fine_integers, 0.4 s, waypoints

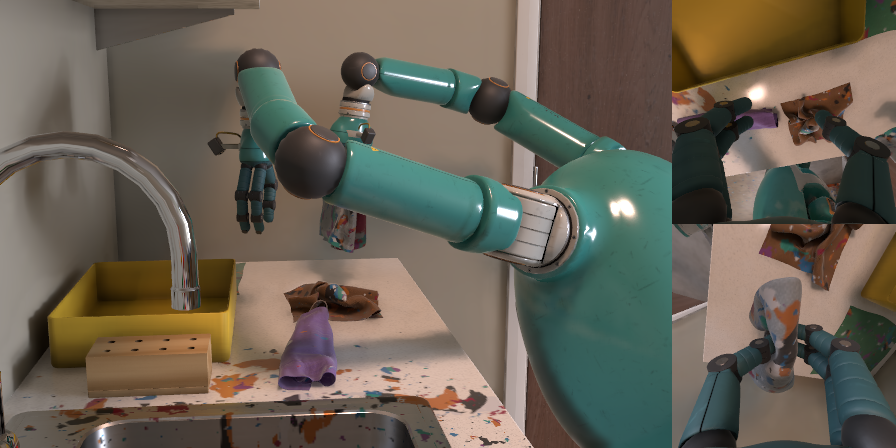R 520 72 174, 6 15 -99, 40 90 16, 6, tips 0 -11 144, 12 12 146, -12 12 146. L 472 351 173, 1 0 -100, 44 -90 0, 70, tips 0 44 146, 12 -43 147, -12 -43 147. Base. Camera -451 1310 412, 61 -77 -18, -78 -62 -1
51992,7191,17433,6423,30380,2523,603,0,-1150,14376,1151,1159,14576,-1152,1167,14615,47184,35090,17340,30594,7097,113,6970,0,4395,14554,1151,-4282,14655,-1152,-4288,14671,0,0,0

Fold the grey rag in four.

51991,7165,17398,6291,30414,2525,0,0,99,13774,1151,-37,14074,-1151,48,14166,47201,35092,17321,30596,7095,111,7030,0,4419,14554,1152,-4328,14655,-1151,-4334,14672,-2,-3,-1
